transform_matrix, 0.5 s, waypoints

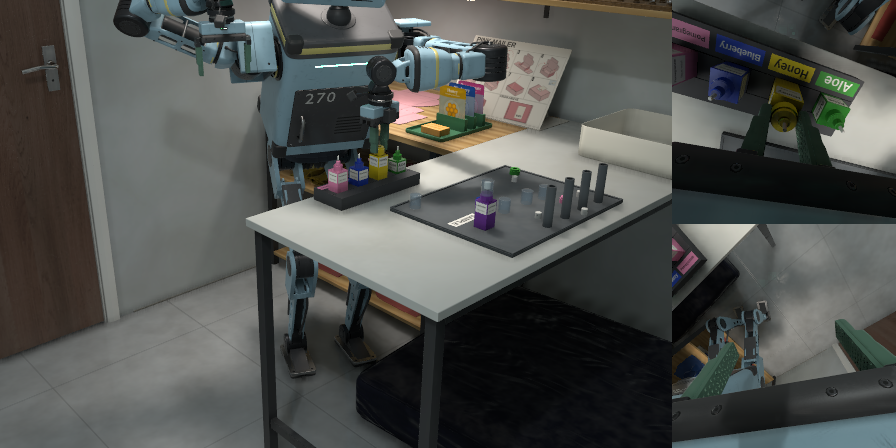R 268 -360 338, 0 0 -100, 0 -100 0, 110. L 375 32 122, 0 0 -100, -48 88 0, 29. Base. Camera 2190 -705 736, -87 29 -40, 32 95 0
right matrix: 1.000 -0.001 0.002 0.268 -0.001 -1.000 0.001 -0.360 0.002 -0.001 -1.000 0.338; gripper: 0.110
left matrix: -0.877 -0.481 -0.003 0.375 -0.481 0.877 -0.002 0.032 0.004 0.000 -1.000 0.122; gripper: 0.029
base: 0.000 0.000 0.000

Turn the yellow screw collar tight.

left matrix: -0.776 0.630 -0.001 0.375 0.630 0.776 0.004 0.032 0.003 0.003 -1.000 0.121; gripper: 0.024
